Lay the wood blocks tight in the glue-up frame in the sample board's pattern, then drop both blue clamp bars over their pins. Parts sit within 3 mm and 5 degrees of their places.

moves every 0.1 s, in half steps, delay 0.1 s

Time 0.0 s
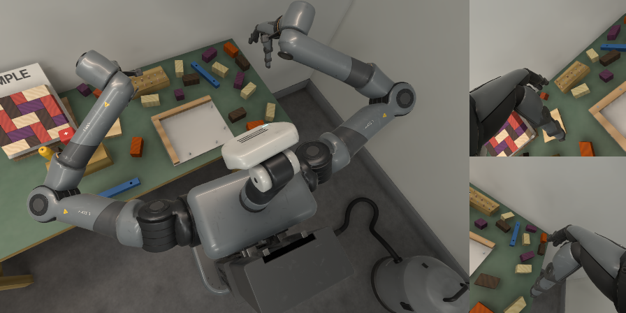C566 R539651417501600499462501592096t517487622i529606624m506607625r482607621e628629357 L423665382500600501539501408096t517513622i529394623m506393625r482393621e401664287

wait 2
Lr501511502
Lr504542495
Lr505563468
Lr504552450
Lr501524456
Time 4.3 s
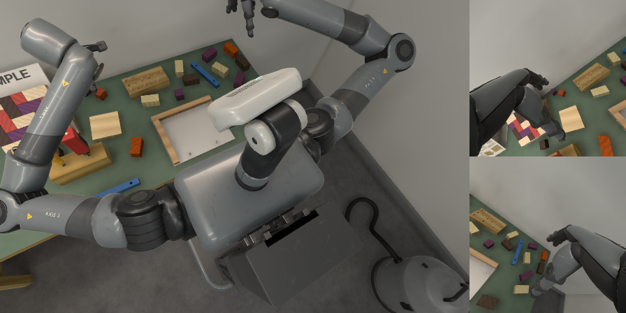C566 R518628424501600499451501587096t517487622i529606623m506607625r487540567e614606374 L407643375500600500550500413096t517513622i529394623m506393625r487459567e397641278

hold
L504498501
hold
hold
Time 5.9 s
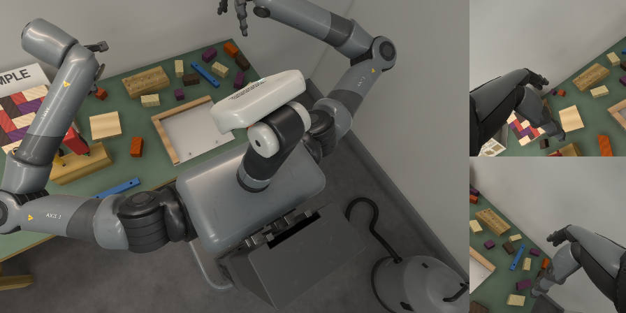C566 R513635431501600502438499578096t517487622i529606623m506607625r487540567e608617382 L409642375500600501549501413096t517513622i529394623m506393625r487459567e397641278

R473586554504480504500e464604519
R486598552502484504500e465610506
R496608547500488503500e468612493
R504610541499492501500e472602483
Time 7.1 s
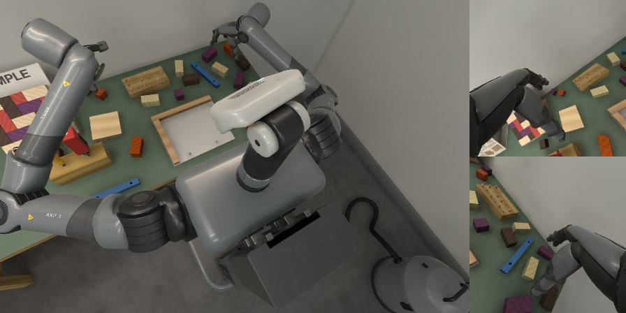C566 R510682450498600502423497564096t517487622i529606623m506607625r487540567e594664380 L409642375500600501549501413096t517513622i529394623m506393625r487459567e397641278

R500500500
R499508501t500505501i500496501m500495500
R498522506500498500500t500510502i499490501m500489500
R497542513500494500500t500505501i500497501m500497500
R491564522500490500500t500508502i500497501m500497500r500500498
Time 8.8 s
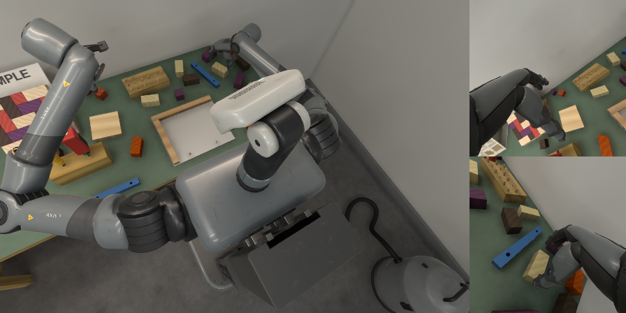C566 R507709459497600501416497554075t517502624i528593625m506593625r487540565e587669380 L409642375500600501549501413096t517513622i529394623m506393625r487459567e397641278

R501536499500498500500t500500499i500499500m500498500
R501544499t500505500i499492500m500491500
R500540500t500510500i499490500m500490500
R501524501t500504500i500498500m500498500
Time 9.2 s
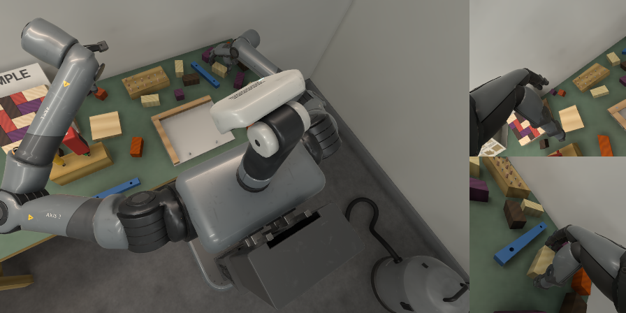C566 R507716459498600501416497553070t517503623i527590625m506589625r487540567e586671378 L409642375500600501549501413096t517513622i529394623m506393625r487459567e397641278

Rt500509501i500499501m500499500r500500498
Rt500514500i500497500m500497499r500500497
Ri500495500m500495499
R500486500t501513500i500493500m500493499r500500497
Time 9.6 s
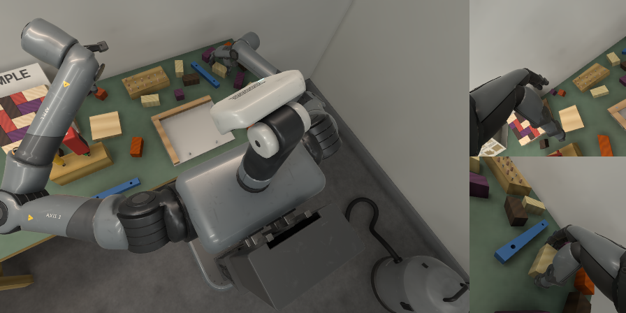C566 R507718459497600501416497553068t517505624i527590625m506590624r487540564e585672378 L409641375500600501549501413096t517513622i529394623m506393625r487459567e397641278

R499464499r500500497
R492438491500496500500
R485424478500490500500t501513500r500500497
R470432455500478500500
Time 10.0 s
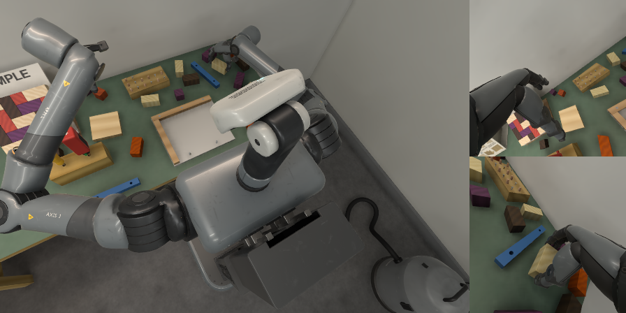C566 R506709457498600501414497552068t517505624i527589625m506589624r487540561e587670379 L409642375500600501549501413096t517513622i529394623m506393625r487459567e397641278

R456452432500468500500
R449470422500464500500r500501498
R447484418500464500500
R444494415500464500500
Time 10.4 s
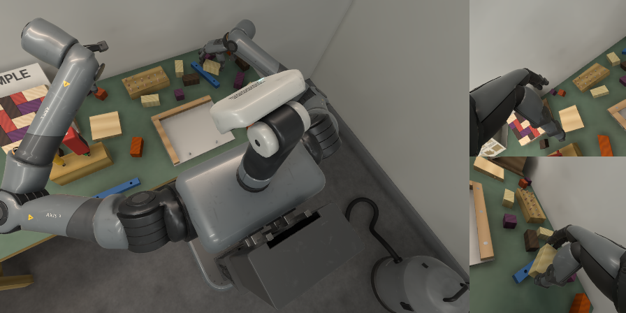C566 R496699443497600501405497530068t517505624i527589625m506589624r487541558e587668380 L409642375500600501549501413096t517513622i529394623m506393625r487459567e397641278

R445500414499464499500m500493500r500501498
R444500413499464499500
R444498415499464501500
R444498415499464501500
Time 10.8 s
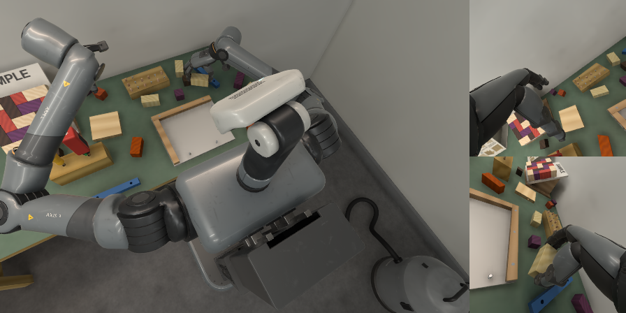C566 R484699424498600500400498503068t517505624i527589625m506589625r486542556e584670380 L409642375500600501549501413096t517513622i529394623m506393625r487459567e397641278

R445500414500464500500
R444500415500464500500
R444500415500464500500
R446504417499466499500
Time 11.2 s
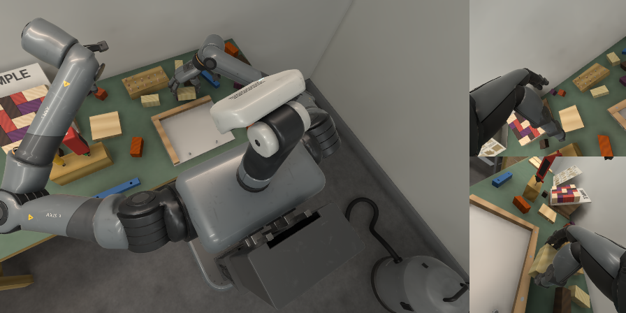C566 R471699405498600500403498475068t517505624i527589625m506589625r486542556e576671381 L409642375500600501549501413096t517513622i529394623m506393625r487459567e397641278

R448510419497466500500
R459514437499472501500
R472514456500482500500
R487508478500490500500
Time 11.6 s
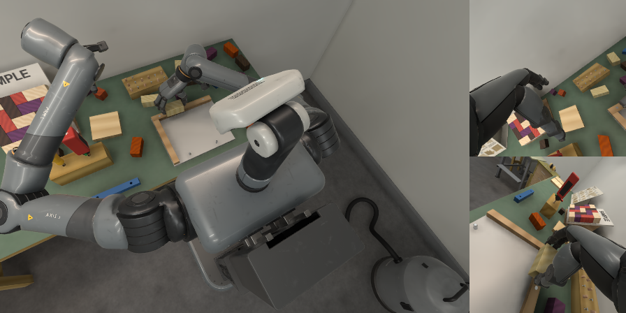C566 R461701389498600499411498454068t517505624i527589625m506589625r486542556e566672382 L409642375500600501549501413096t517513622i529394623m506393625r487459567e397641278

hold
R500500500
hold
hold
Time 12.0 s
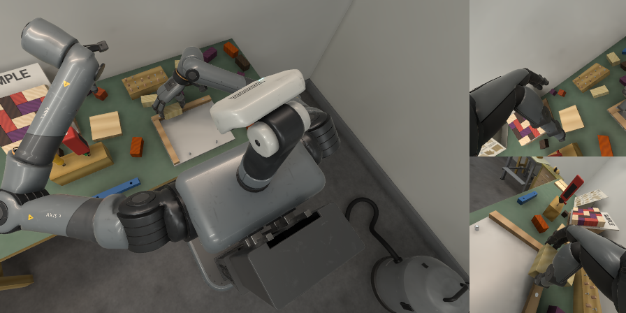C566 R460702388498600498413498451068t517505624i527589625m506589625r486542556e564672381 L409642375500600501549501413096t517513622i529394623m506393625r487459567e397641278

hold
R499512501
R497530503499502501500
R497546500
R499554499t501510500i500495500m500495500
